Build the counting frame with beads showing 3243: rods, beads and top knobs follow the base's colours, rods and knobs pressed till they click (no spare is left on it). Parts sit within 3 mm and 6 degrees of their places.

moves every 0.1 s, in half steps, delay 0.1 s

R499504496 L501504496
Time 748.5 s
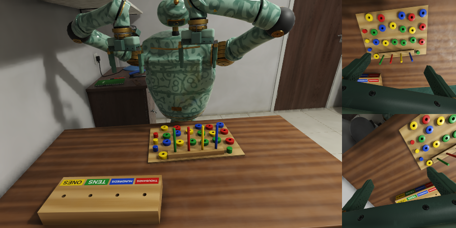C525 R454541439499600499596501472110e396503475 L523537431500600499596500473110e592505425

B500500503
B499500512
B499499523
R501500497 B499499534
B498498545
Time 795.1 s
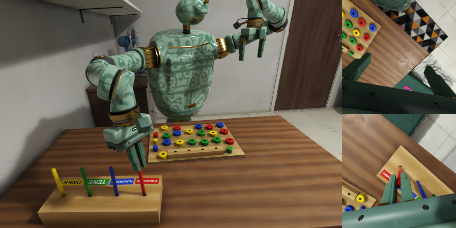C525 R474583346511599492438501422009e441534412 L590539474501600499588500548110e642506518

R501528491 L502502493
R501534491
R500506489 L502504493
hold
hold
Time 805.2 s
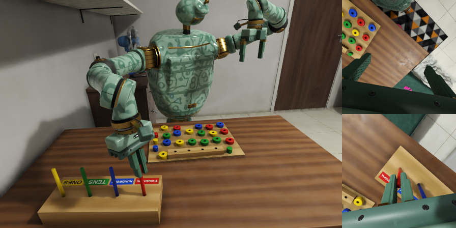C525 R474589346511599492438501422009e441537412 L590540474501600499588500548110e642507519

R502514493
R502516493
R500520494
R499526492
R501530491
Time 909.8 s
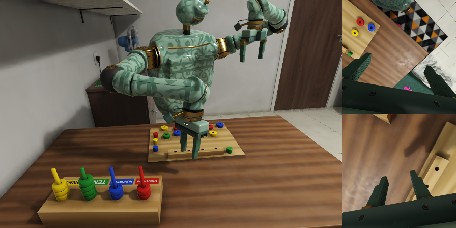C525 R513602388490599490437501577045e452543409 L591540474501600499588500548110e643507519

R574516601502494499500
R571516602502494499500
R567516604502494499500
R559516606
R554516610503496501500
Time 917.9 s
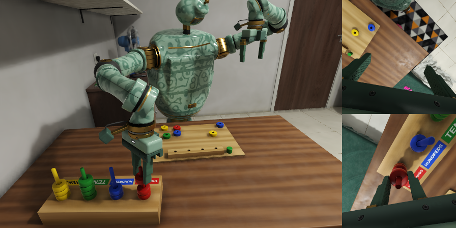C525 R474596347491599490431501572035e446539411 L591540474501600499588500548110e643507519

R502520493
hold
hold
hold
R502502493502500499511
hold
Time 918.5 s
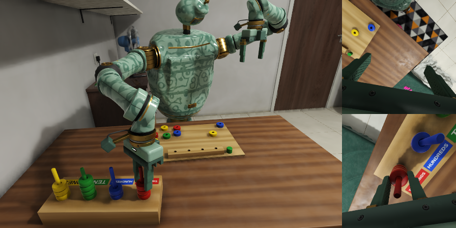C525 R474598347491599490431501572035e446540411 L591540474501600499588500548110e643507519

R502502493500500500500
R501504491
R503492497
R508470504
R517466530500502500500
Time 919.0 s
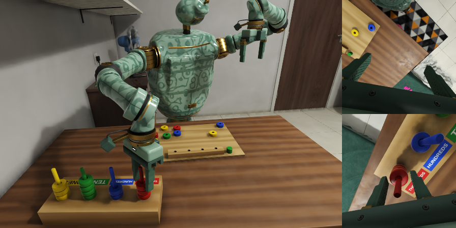C525 R475594347491599490431501572046e445538411 L591540474501600499588500548110e643507519

R533480569500508500500
R539502598503520501486
R542518612503532501500
R537532616503544501500
R531538621503552501500e451506524
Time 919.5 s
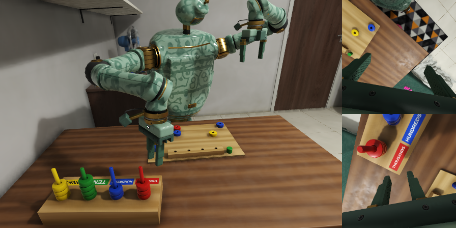C525 R484594370489599491444502583032e434539415 L591540474501600499588500548110e643507519

R522540622502558499500e454508525
R512542621502560499500e454516527
R501542623504558501500e453514528
R489542623504552501500
R475540613502544499500
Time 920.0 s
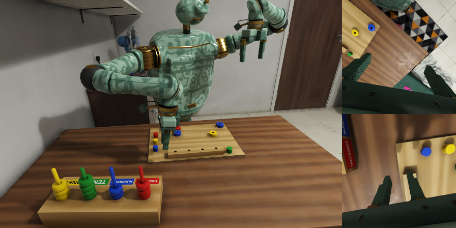C525 R487605407486599498498502600032e427544419 L591541474501600499588500548110e643507519

R460534601502532499500
R457524581503520501500
R464518553503510501500
R478512527
R491506510
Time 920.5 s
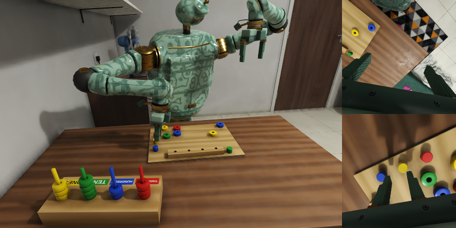C525 R478610426486599500515502599032e417545427 L591540474501600499588500548110e643507519

hold
hold
hold
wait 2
R499504498
hold
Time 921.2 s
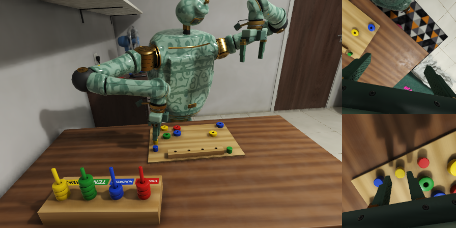C525 R477610427486599501515501599032e417545428 L591540474501600499588500548110e643507519

hold
hold
R499510498
R496520501
R498530501
R500534500
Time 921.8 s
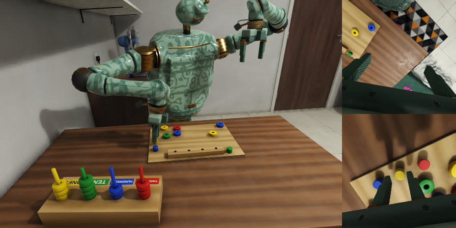C525 R476613427486599501515501599032e416546428 L591540474501600499588500548110e643507519

R501526497
R501516497500500500468
hold
hold
hold
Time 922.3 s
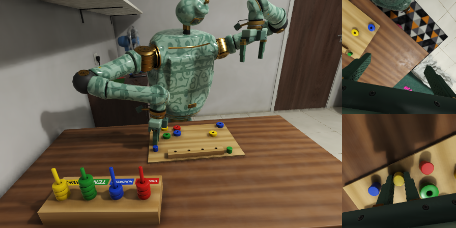C525 R476617427486599501515501599020e417548428 L591540474501600499588500548110e643507519

R498504494
R482498481
R460490465500498500500
R438476446500490500500
R424464431500480500500
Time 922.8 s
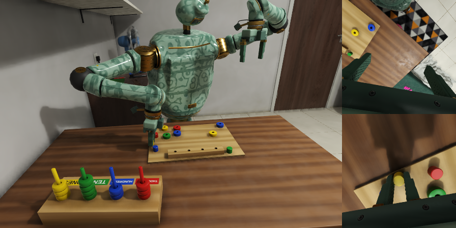C525 R468614421486599501511501599020e410544433 L591540474501600499588500548110e643507519

R419456423500468500500
R416450420500458500500
R419446416498448501500
R423444415498442501500
R426444412498440501500
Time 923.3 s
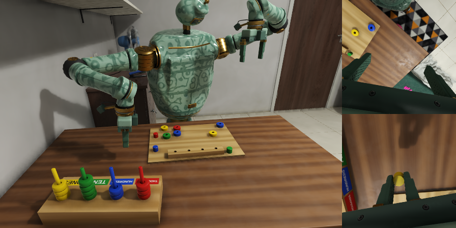C525 R446599400488599495470501596020e401536445 L591540474501600499588500548110e643507519

R431444408498438501500
R434446405498438501500
R436448400498440501500
R441454394498448501500
R444458392496456501500
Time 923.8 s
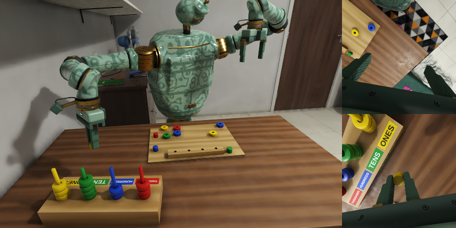C525 R427585375493599490425501567020e404536441 L591540474501600499588500548110e643507519

R453468392496466501500
R461478397498478501500e534498458
R475490420499488503500e528490471
R487498445
R495502468
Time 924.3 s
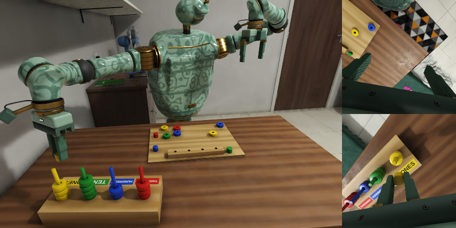C525 R417579354494599488414501552020e416537427 L591540474501600499588500548110e643507519

R498504482
hold
R502502493
hold
hold
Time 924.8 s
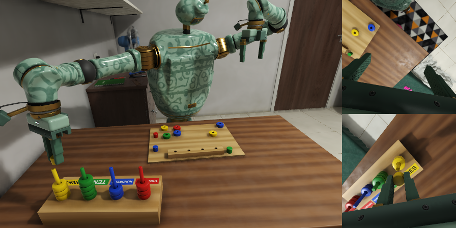C525 R417579353494599488414501552020e418537426 L591540474501600499588500548110e643507519

hold
R499504490
R495504485
R494502483
R494502483
R494502483
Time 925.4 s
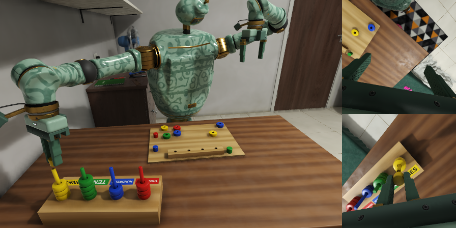C525 R416579351494599488414501552020e420537424 L591540474501600499588500548110e643507519

R495506487
R497510491
R499514492
R499514492
R500514494
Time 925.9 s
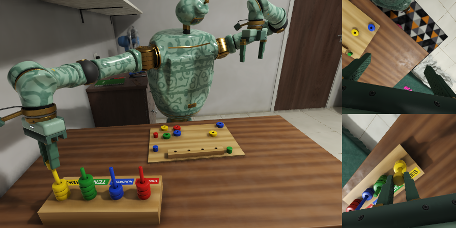C525 R415581350493599488414501552020e421538423 L591540474501600499588500548110e643507519

R500514494
R498514494
R500514494
R500514494
R500514494
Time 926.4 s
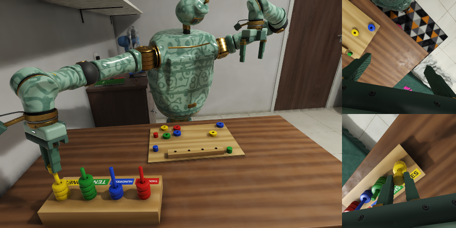C525 R415584350493599488414501552020e421539424 L591540474501600499588500548110e643507519

R499514492
R499518492
R499522492
R499528492
R499532492
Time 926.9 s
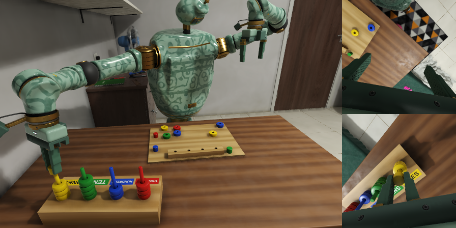C525 R415585350493599487414501552020e420539424 L591540474501600499588500548110e643507519

R499506492502500499500 L502504493
hold
hold
hold
hold
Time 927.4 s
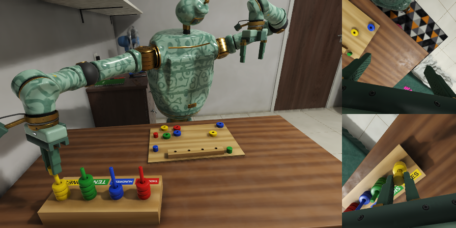C525 R415585350493599487414500552020e420539424 L591541474501600499588500548110e643507520

hold
R502504493501500497500
R502502493
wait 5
R500500494
R500498494
R500502494500500500500 L504504499
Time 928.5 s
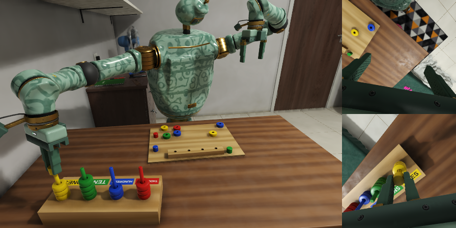C525 R415585350493599488414500552020e421539424 L591541474501600499588500548110e643507520

hold
R502502493499500498500 L503502497
hold
hold
hold
R500502494499500498511
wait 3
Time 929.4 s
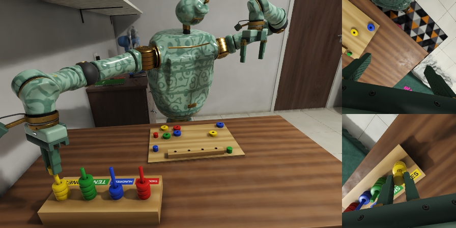C525 R415584350493599488414500552020e420539424 L591541474501600499588500548110e643507520

hold
hold
hold
R499488492
R502464493
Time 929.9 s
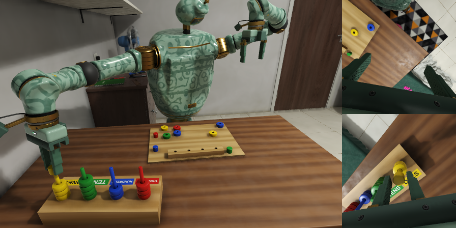C525 R415582349493599488415501552031e421539424 L591541474501600499588500548110e643507520

R525454504
R559464521
R589482534502502499500
R606500541502504499500
R616514546502508499500
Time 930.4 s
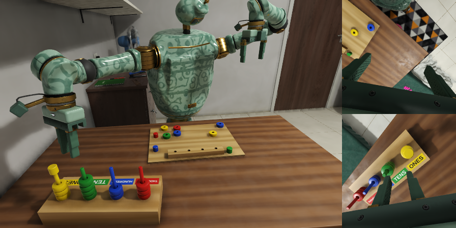C525 R433575356493599487415501553031e417537426 L591541474501600499588500548110e643507520

R619520549502510499500
R619524549502512499500
R617528547502516499500
R617530547502518499500
R618530545502518499500
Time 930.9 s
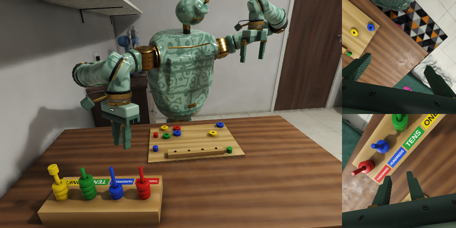C525 R464581370492599488423501564031e422541423 L591541474501600499588500548110e643507520

R618532545502518499500
R616534546504518499500
R614536546502518499500
R616536546502520499500e551508477
R616536546502518499500e557496475
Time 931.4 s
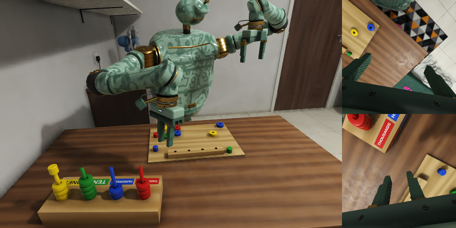C525 R499590384490599490437501577031e439547414 L591541474501600499588500548110e643507520

R616538546502518499500e562498478
R614540546502516499500e570502481
R614540546500516500500e576506488
R614542544499514498500e580506493
R614544544501512497500e584504498
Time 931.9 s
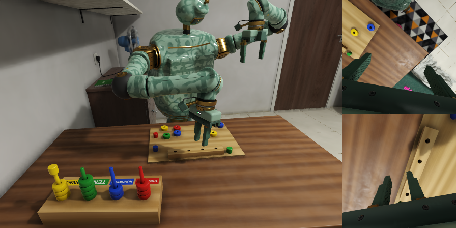C525 R530601397488599492448501586031e465550409 L591541474501600499588500548110e643507520

R608544542502508499500e584504502
R603544538500504500500e580510510
R583538530499502498500e562508512
R558528520e537496508
R533518509e513490502
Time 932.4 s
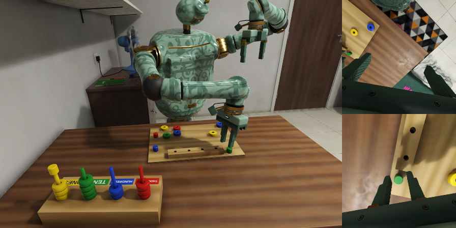C525 R550609405488599492452501587031e487553412 L591541474501600499588500548110e643507520

hold
hold
hold
hold
R505504496
R507504495
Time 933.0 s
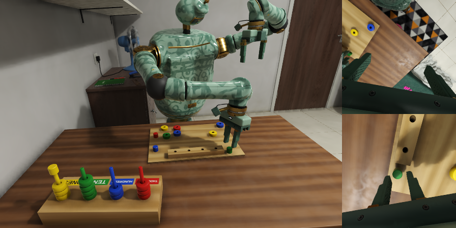C525 R551610405489599492451501587031e489553412 L591541474501600499588500548110e643507520

hold
hold
R503504497
R502512493
R500522489
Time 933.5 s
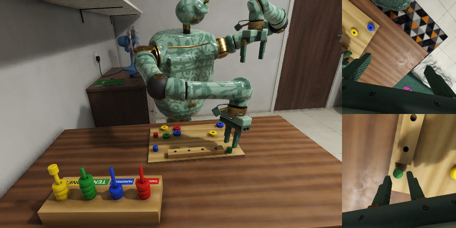C525 R552611405489599492451501587031e489553412 L591541474501600499588500548110e643507520

R501532491
R502534495
R505526496
R503518497500502500468
hold
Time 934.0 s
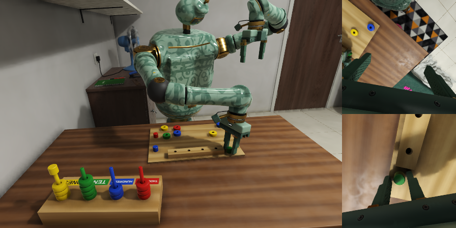C525 R551617404489599492452501588027e489557413 L591541474501600499588500548110e643507520

hold
hold
R505498496
R503476497
R495452493
R465438479
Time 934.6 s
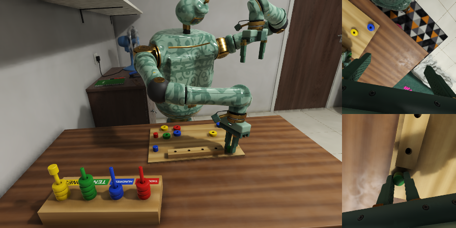C525 R551613404489599492452502588020e488553412 L591541474501600499588500548110e643507520

R433434462
R410442449
R397452443
R391458439501498502500
R387464440
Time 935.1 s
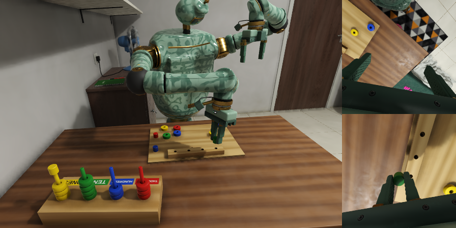C525 R529597393489599492452502588020e464543408 L591541474501600499588500548110e643507520

R387468440
R389470440
R387472439
R387474439
R387476439
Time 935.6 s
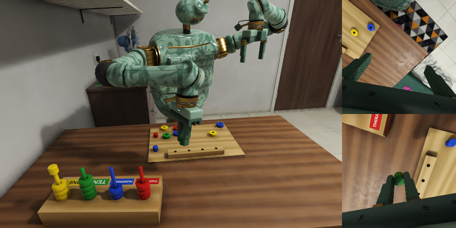C525 R497588379489599493451501587020e441536413 L591541474501600499588500548110e643507520

R387478439
R386478437
R386482437
R386486437498500501500
R385486435
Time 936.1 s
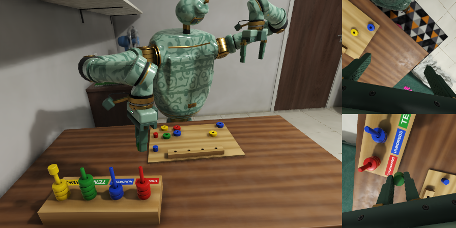C525 R466581364489599493451500587020e428533419 L591541474501600499588500548110e643507520

R390490437
R401494444
R429498455
R457500469
R478502480
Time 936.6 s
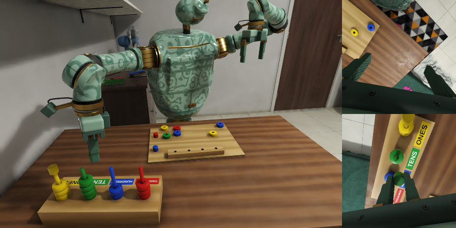C525 R440579352489599493451501587020e427532419 L591541474501600499588500548110e643507520

R492502488
hold
R500502494
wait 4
R500504494
hold
hold
